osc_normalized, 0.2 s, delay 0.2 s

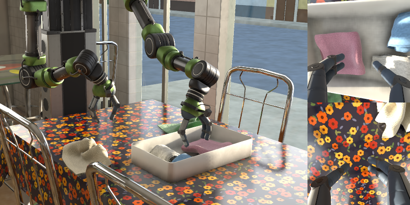R 378 -75 867, 0 0 -100, -17 -99 0, 42, tips 0 -30 145, 12 29 147, -12 29 146. L 724 105 849, 4 14 -99, 0 -99 -14, 67, tips 0 42 145, 12 -41 147, -12 -41 147. Base. Camera 1882 -880 1391, -79 55 -26, 57 82 2

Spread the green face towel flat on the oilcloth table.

[0.000, 0.000, 0.000, 0.000, 0.000, 0.000, 0.33, 0.000, 0.000, 0.000, 0.000, 0.000, 0.000, 0.000, 0.000, 0.000, -0.009, 0.040, 0.120, -0.050, 0.005, -0.001, -0.06, 0.000, 0.000, 0.000, 0.000, 0.000, 0.000, 0.000, 0.000, 0.000, 0.000, 0.000, 0.000]
